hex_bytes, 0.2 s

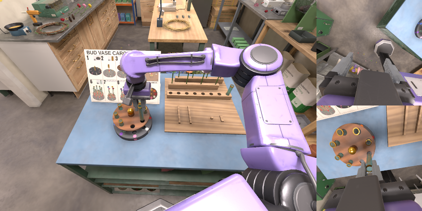R -76 449 372, 0 100 0, 100 0 -5, 19. L -543 193 49, 0 100 0, 92 0 38, 94. Base. Head -23 50. Camera 636, 0 76 65, 100 0 0

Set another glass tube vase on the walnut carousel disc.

80F80A89D7FF7DE7E4D93800800800800800800000800800800800800
